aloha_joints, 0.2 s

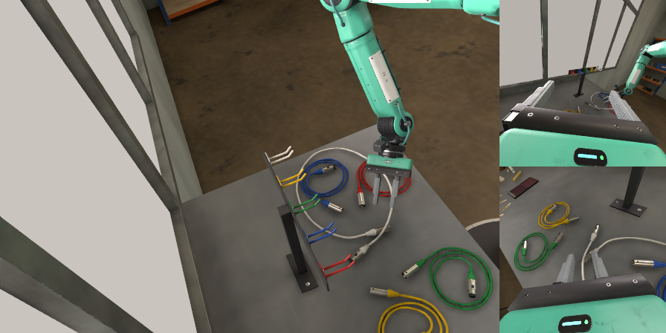R joints -49 79 -29 115 -76 -38 -40, 266 -440 923, 76 17 -63, 17 -98 -7, 33. L joints 17 22 -18 122 -87 63 -42, 482 29 1287, 11 -99 -8, -99 -11 2, 110. Torso joints 881. Camera 862 -234 1882, -44 -49 -76, -53 82 -22
[0.304, 0.386, -0.307, 2.124, -1.525, 1.103, -0.725, 1.00, -0.864, 1.381, -0.511, 2.008, -1.325, -0.660, -0.706, 0.30, 0.881]

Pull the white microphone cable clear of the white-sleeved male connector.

[0.306, 0.385, -0.307, 2.121, -1.525, 1.103, -0.725, 1.00, -0.883, 1.296, -0.521, 2.010, -1.165, -0.754, -0.847, 0.30, 0.881]
